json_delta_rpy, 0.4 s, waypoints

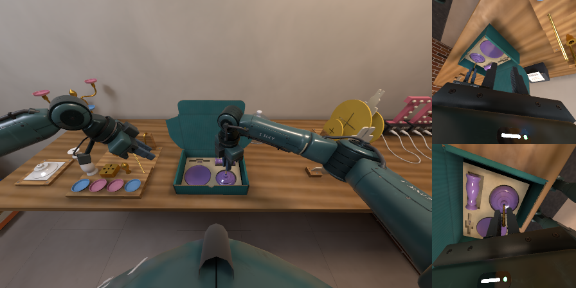R 473 -41 99, 1 0 -100, -87 -49 -1, 13. L 447 220 195, 30 -41 -86, 82 57 1, 30. Base. Head 0 41. Camera 113 0 525, 75 0 -66, 0 -100 0

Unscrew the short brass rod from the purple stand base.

{"right": {"position": {"x": -0.5, "y": -0.2, "z": 0.2}, "rotation": {"roll": 0.1, "pitch": 0.0, "yaw": -36.5}}, "left": {"position": {"x": -0.1, "y": 0.3, "z": -0.2}, "rotation": {"roll": -0.1, "pitch": 0.0, "yaw": -0.1}}, "base": {"forward": 0.0, "left": -0.2, "turn_left": 0.0}}
